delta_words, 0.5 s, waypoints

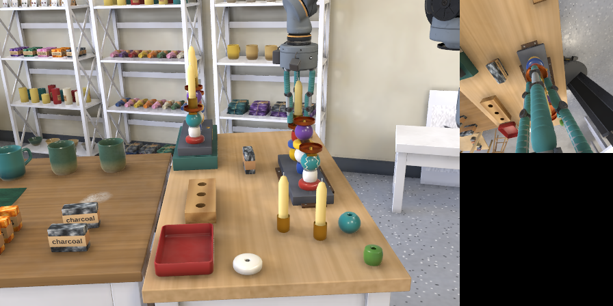R 177 364 1258, 0 100 0, 88 0 48, 36. Base. Camera 519, -1 35 94, 100 3 0

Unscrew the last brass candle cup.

R right 1 away 1 cw 59 B500501500
